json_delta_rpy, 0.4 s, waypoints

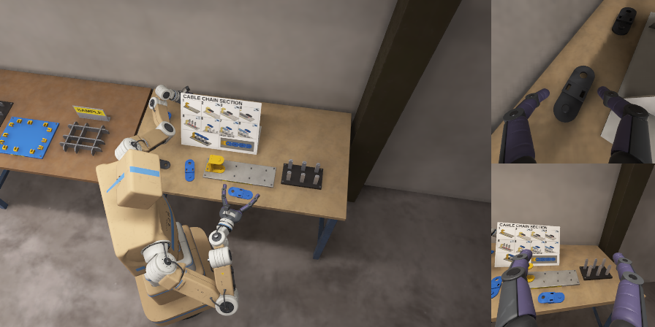R 423 -92 355, 67 74 -7, 75 -66 8, 126, tips 0 -74 146, 0 74 147. L 435 674 50, 70 2 -71, 3 -100 0, 77, tips 0 47 146, 0 -46 147. Base. Camera 195 -798 1895, 17 47 -87, 93 -36 -1

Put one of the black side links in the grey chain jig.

{"right": {"position": {"x": 0.0, "y": -0.3, "z": -0.1}, "rotation": {"roll": 0.1, "pitch": -0.1, "yaw": 0.0}}, "left": {"position": {"x": 15.4, "y": -4.3, "z": -36.7}, "rotation": {"roll": 0.0, "pitch": 0.1, "yaw": 0.5}, "grip": 0.62, "thumb": {"thumb_x": 0.0, "thumb_y": 0.4, "thumb_z": 0.2}, "index": {"index_x": 0.0, "index_y": -0.4, "index_z": 0.0}}}
